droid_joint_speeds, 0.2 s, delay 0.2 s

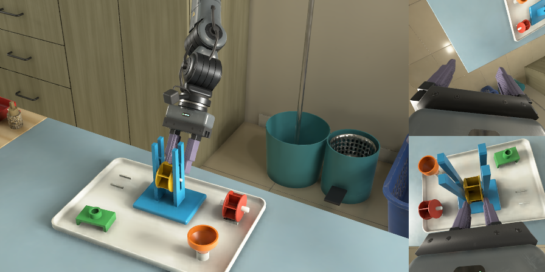R joints -20 41 -30 94 6 -25 -138, 358 -317 80, 62 5 -78, 8 -100 0, 31. L joints -6 4 -15 118 49 -111 116, 373 174 280, 5 -26 -96, -56 -80 18, 94. Torso joints 703. Camera 1169 204 786, -73 -41 -55, -49 87 0

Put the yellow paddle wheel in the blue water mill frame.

[0.05, -0.05, -0.01, -0.09, -0.02, 0.00, -0.02, 0.49, 0.01, 0.00, 0.00, 0.00, 0.00, 0.00, 0.00, 0.00, 0.000]
